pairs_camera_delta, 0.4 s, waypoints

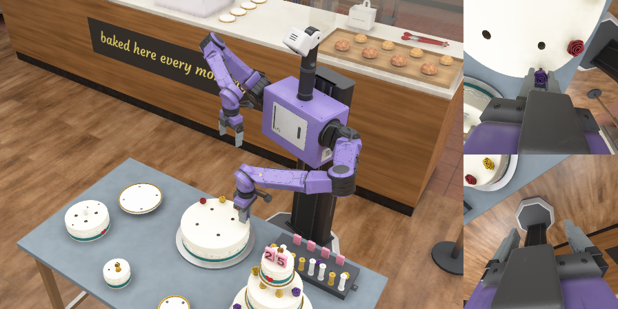R -4 -71 2025, -1 79 62, -63 -48 61, 94. L 51 241 1878, -1 78 62, 55 -52 66, 26. Base. Camera 2202, 1 -79 -62

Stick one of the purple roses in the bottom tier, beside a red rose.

R: position x=+0 y=+0 z=+0 | L: position x=+0 y=+14 z=+11 rotation rx=-0.2 ry=-0.3 rz=+0.2 grip=-26 | base forward=+0 left=+0 turn_left=+0.0
